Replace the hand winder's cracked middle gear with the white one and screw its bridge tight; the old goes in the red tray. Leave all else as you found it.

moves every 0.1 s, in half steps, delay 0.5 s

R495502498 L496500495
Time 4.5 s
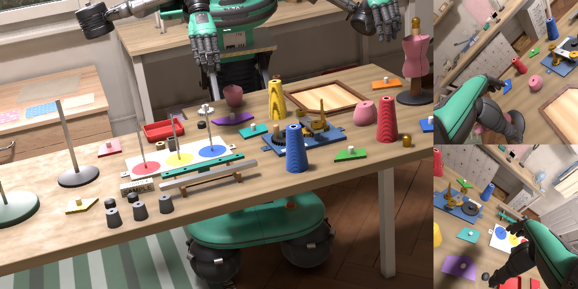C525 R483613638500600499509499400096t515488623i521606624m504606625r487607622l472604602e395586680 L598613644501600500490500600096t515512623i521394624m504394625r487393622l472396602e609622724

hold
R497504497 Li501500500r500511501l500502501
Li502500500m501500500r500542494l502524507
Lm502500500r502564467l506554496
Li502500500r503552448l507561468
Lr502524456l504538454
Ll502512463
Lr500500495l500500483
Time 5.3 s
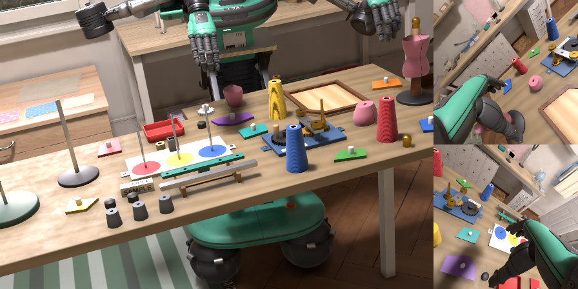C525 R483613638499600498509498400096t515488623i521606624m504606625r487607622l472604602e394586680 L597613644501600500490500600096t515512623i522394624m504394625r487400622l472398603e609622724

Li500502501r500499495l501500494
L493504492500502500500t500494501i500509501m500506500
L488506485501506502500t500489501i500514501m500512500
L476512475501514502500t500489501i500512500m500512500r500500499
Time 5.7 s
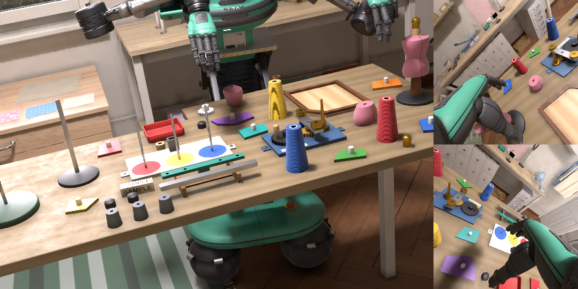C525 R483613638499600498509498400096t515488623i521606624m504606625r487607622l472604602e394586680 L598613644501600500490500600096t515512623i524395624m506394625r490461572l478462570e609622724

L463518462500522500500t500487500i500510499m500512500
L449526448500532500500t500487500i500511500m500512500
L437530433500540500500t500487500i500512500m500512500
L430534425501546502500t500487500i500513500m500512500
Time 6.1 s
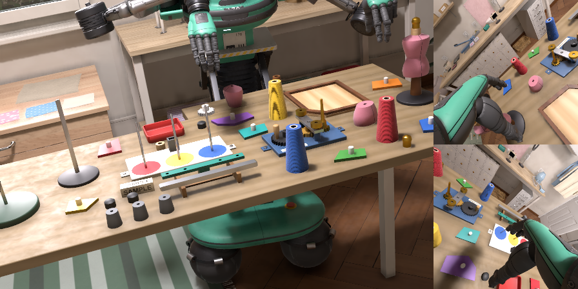C525 R483613638499600498509498400096t515488623i521606624m504606625r487607622l472604602e394586680 L597613643501600500492500600090t515507624i524404626m506400625r490460566l479461559e609622723

L426538425501548502500t500489500i500510500m500512500
L426540425498548501500t500491500i500505500m500505500
L425538423498548501500t500498500i500503500m500505500
L425538423499548503500t500498500i500501500
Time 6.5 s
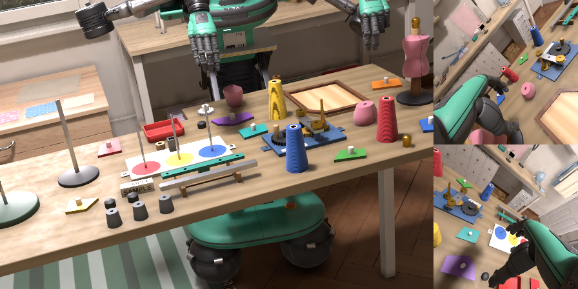C525 R483613638499600498509498400096t515488623i521606624m504606625r487607622l472604602e394586680 L589617635501600500511500599063t515493624i524416625m506413625r490460566l479461559e607622719

L425540423499548503500t500496499i500504499m500504499r500500499
L427540422498548501500t501481496i499510498m500510497r500500497l500499498
L428538424500548500500t500496500i500502500m500503500r500500499l500499500
L431536427499544503500t500504501i500496501m500498501r500500501l500500501
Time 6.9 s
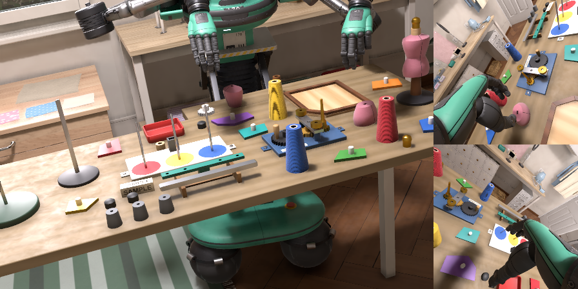C525 R483613638499600498509498400096t515488623i521606624m504606625r487607622l472604602e394586680 L574625620501600500545499589039t515480624i524427625m506425625r490460566l479461559e599622707

L437534433499540503500
L450528444498532501500
L459522453498526501500i500499500
L472520465498516501500
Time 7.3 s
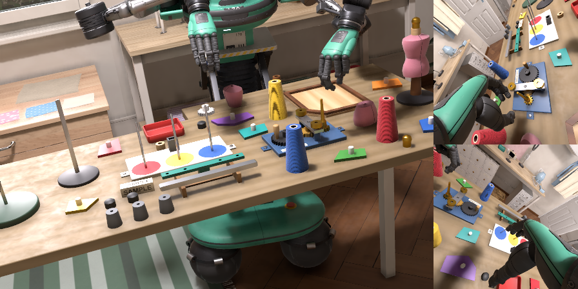C525 R483613638499600498509498400096t515488623i521606624m504606625r487607622l472604602e395586680 L558632604501600500573499568022t515470623i523434624m506432624r490460565l479461558e588617693

L485522478
L495518487500502500500
L498510490
hold
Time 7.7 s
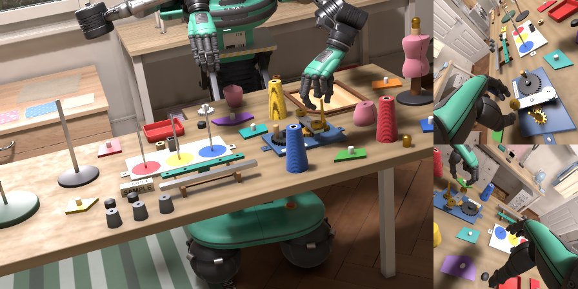C525 R483613638499600498509498400096t515488623i521606624m504606625r487607622l472604602e394586680 L546638593500600501589499545035t515478624i524428625m506428625r490460566l479461560e573606680

hold
hold
hold
hold
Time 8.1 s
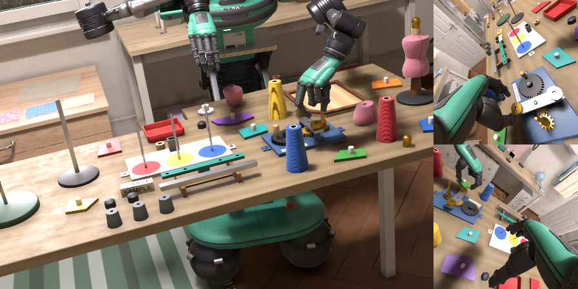C525 R483613638499600498509498400096t515488623i521606624m504606625r487607622l472604602e394586680 L544641590500600500592500540035t515478624i524428625m506428625r490460566l479461560e566600676

L498506488
L497508486
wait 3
L501516497
L503530503
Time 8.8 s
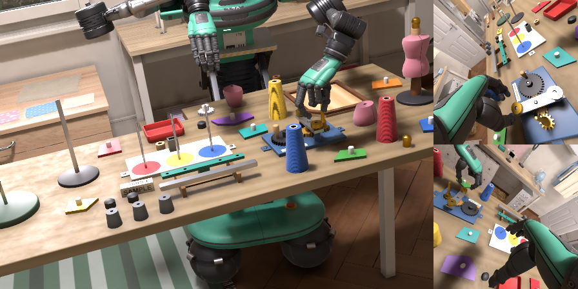C525 R483613638499600498509498400096t515488623i521606624m504606625r487607622l472604602e394586680 L544642590500600500592500540035t515478624i524428625m506428625r490460566l479461560e566600676

L503536501
L501532496
L499528492
L497524491
L497516491
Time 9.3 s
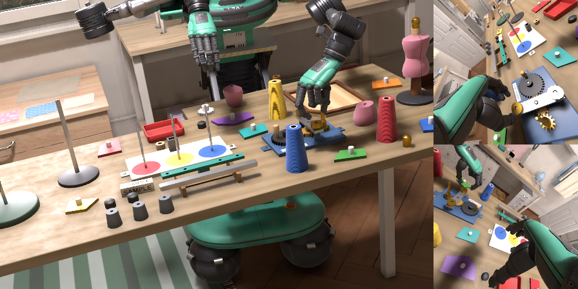C525 R483613638499600498509498400096t515488623i521606624m504606625r487607622l472604602e394586680 L544644590500600500592500540035t515478624i524428625m506428625r490460566l479461560e567602677

hold
hold
hold
Lt500495500i500505500m500505500
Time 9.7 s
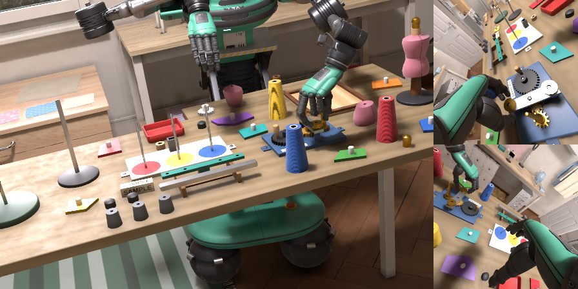C525 R483613638499600498509498400096t515488623i521606624m504606625r487607622l472604602e394586680 L545649591500600500592500540035t515478624i524428625m506428625r490460566l479461560e567604678

L497504492500498500500
L497504492500496500500t500495500i500505500m500505500
L499506492500494500500t500496500i500504500m500504500
L499504492500494500500t501491498i499504499m500504498r500500499l500500499
L500504494501490502500t502476491i498512496m500511495r500500497l501500497
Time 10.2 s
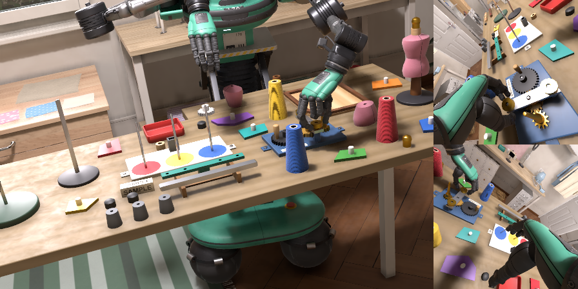C525 R483613638499600498509498400096t515488623i521606624m504606625r487607622l472604602e394586680 L545650591500600500592500540035t515478624i524428625m506428625r490460566l479461560e567604678

L500504494501480502500t504463482i498518493m499518491
L500502494500470500500t504465484r500500497
L499502496500452500500t504465483i497520493m499520491r500500497l501500497
L499502496502432499500t504466484i497519493
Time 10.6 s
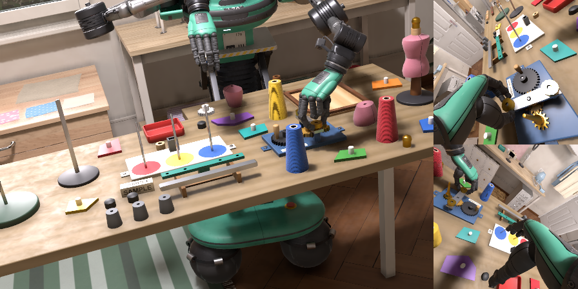C525 R483613638499600498509498400096t515488623i521606624m504606625r487607622l472604602e394586680 L544650591501600500590500543024t515473624i524434626m506433626r490460566l479461560e567606678

L499502496502412499500t503470487i497517494m501518493r500500497
L501504496500396500500t502474490i498515495m502516494r500500497l500500498
L501504496501390502500t500478492i498512497m501513496l500500498
L499504496501390502500t500482494i498510497m500511496r500499497l500499498
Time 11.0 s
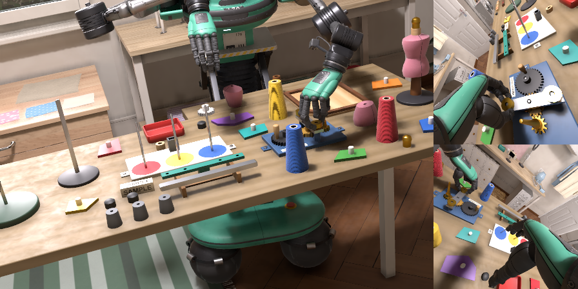C525 R483613638499600498509498400096t515488623i521606624m504606625r487607622l472604602e394586680 L544650591500600500578500563019t516469623i524435625m505434625r490460563l479461556e572614683

L498504494503390501500t499486496i498509498m499509497e475512501
L500506494502388499500t499489497i498507498m500508497l500499499e469492486
L500506494502388499500t499489497i499507498r500499499l500499499
L500506494502390499500
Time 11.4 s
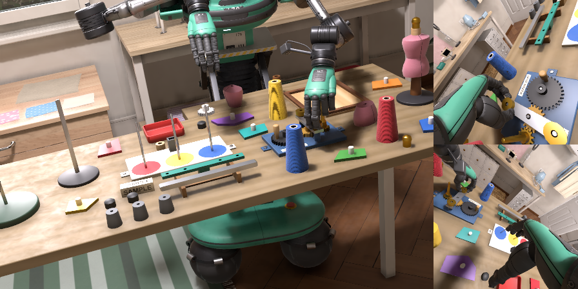C525 R483613638500600498509498400096t515488623i521606624m504606625r487607622l472604602e394586680 L544650591500600500527500596020t516469624i524435625m507434625r490460560l479461554e574622689

L497508492503400501500t500484495i499508498m499508497r499499499l500499499e444454469
L495510487503410501500t500481494i498509498m499510497r499499499e455430463
L495508487500430500500t500479493i498509497m499510496e468430471
L496508489500464500500t501478492i498510497m500511496r500498499e496472489
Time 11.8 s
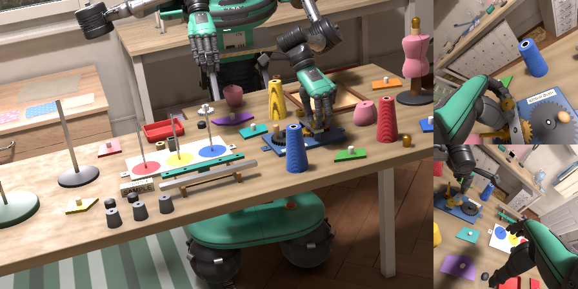C525 R483613638499600498509498400096t515488623i521606624m504606625r487607622l472604602e394586680 L544650591500600500448500586021t516471624i524435625m506434625r490459557l479460552e564623687

Lt501479493
hold
hold
L496508489503506501500t501488497i499505499m500506498
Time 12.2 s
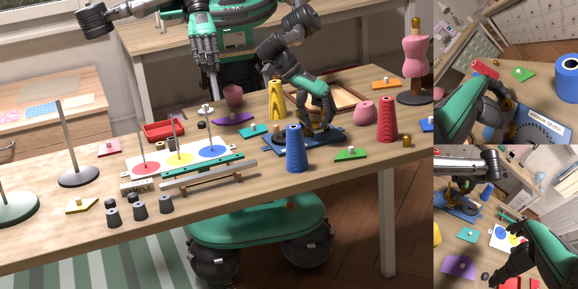C525 R483613638499600498509498400096t515488623i521606624m504606625r487607622l472604602e395586680 L544650591500600499405500531021t515471624i524436625m506435625r490458556l478459551e547608678

L497506491503518501500t500499500i500501500m500501500e565548510
L498506494502548499500t500501500i500499500m500499500e606576523
L499506496502580499500t499501500i500499500m500498500
L499506498500598500500t499501500i500498500m500497500
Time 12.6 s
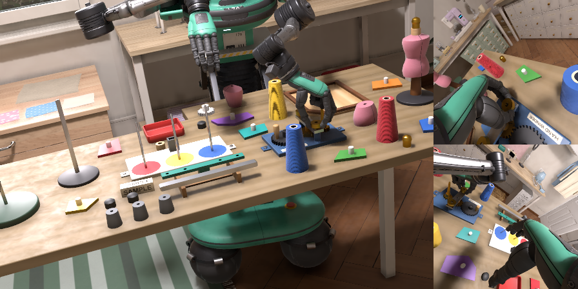C525 R483613638499600498509498400096t515488623i521606624m504606625r487607622l472604602e395586680 L544650591500600499403500522021t515471624i524436625m506435625r490457556l478458551e542601676

L499504498500606500500t499502500i500498500m500497500
L497502499500612500500t499503499i500497499
L497502497500614500500t500502499i500497499
L499502496498612501500
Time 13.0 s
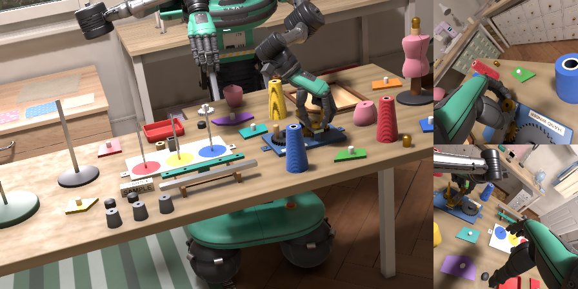C525 R483613638500600498509498400096t515488623i521606624m504606625r487607622l472604602e394586680 L544650591501600500411501545024t516473624i524435625m506434625r490457556l478458551e550607677

L498502494499612503500
L500500494499610503500r500501502l500501501
L499500492499608503500i500501501
L499500492499602503500l500500501
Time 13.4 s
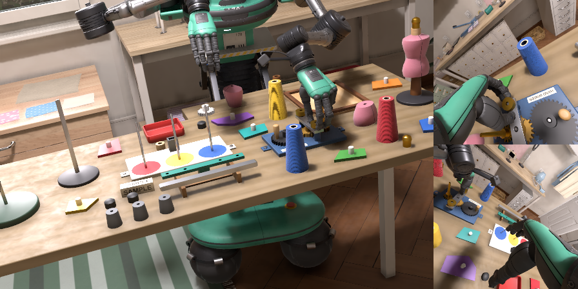C525 R483613638499600498509498400096t515488623i521606624m504606625r487607622l472604602e394586680 L544650592501600501469499595030t515476624i524431625m506431625r490457556l478458551e570618685

L498500490499594503500l500500501
L498502488499580503500i500501500
L496502489497548503500
Lt500501501m500499500r500500502l501501502
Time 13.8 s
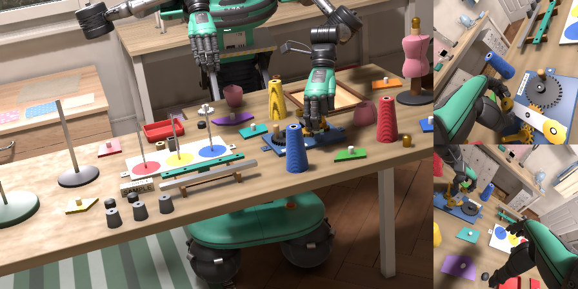C525 R483613638499600498509498400096t515488623i521606624m504606625r487607622l472604602e394586680 L545651592502600501547498588031t515476624i524429625m506430625r490457557l478459551e580616688

L502506493500502500500i500499500l501501504
Lr500503504
Lr500502504l500500503
Lt500497500i500504500m500503500r500501506l501501504
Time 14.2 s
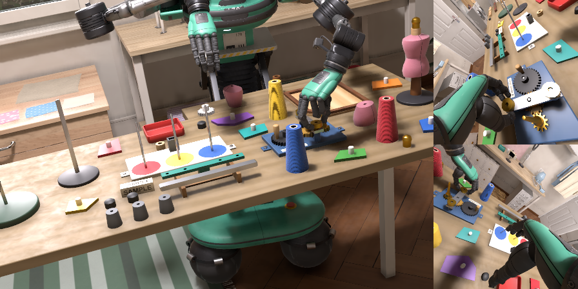C525 R483613638499600498509498400096t515488623i521606624m504606625r487607622l472604602e394586680 L544650591500600500590500543031t515476623i524430626m506430625r490458558l478459552e572605679

Lt500495500i500506500m500505500
L499506492502498499500t500495500r500500503
L499506492502496499500t500499500i500502500m500501500
L499506492500494500500t500491497i499505498m500504498r500500499l500499499
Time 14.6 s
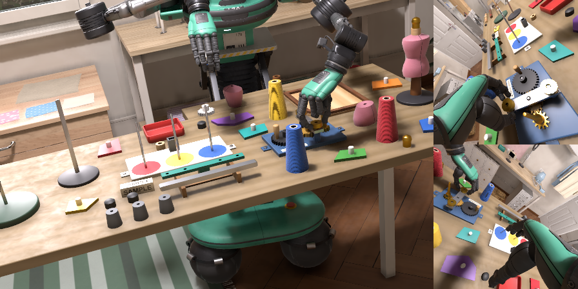C525 R483613638499600498509498400096t515488623i521606624m504606625r487607622l472604602e395586680 L545650591500600499592500540033t515477624i524429626m506429625r490459561l478460556e570603678

L500506494500492500500t502480494i498510497m499509497r500500497l500500497
L500504494500484500500t502479493m499510496l501500497
L500504494502450499500i498511497r500500497l501500497
L501504496502418499500t502480493i498512496m500511496r500500497l501499497
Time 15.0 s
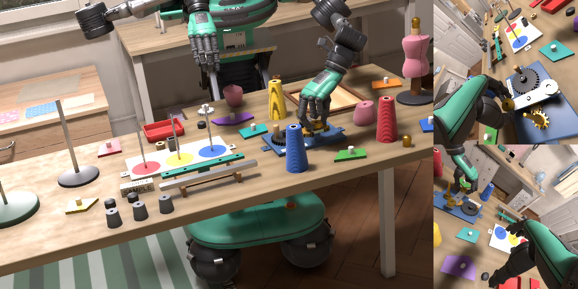C525 R483613638499600498509498400096t515488623i521606624m504606625r487607622l472604602e394586680 L545650591500600500591500541025t515473625i524434626m506433625r490460566l479461560e570603678

L499504496500402500500t501477492i498514496m500512496
L499504496500396500500t502473490i498516495m500514495r500500497l500500498
L499504496501392502500r500500497l500500498
L499504496501390502500t502476491i498514495m499513495l500500498
